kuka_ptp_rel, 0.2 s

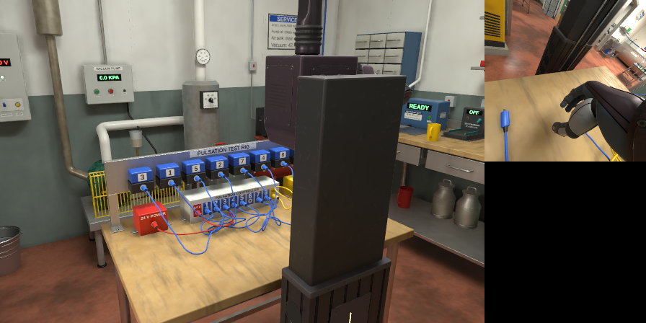R joints 67 79 -122 104 -67 53 66, 204 -327 918, -10 -9 -99, -51 86 -3, 28, tips 13 19 105, 18 60 105, 4 60 105, -11 60 102, -23 62 92. Torso joints 839. Base. Camera -650 574 1414, 83 -47 -28, -49 -87 0

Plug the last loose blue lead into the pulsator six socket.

PTP_REL {A1 -6.63, A2 4.79, A3 0.36, A4 -9.02, A5 17.85, A6 -3.24, A7 -12.56}
GRIP(28.2)
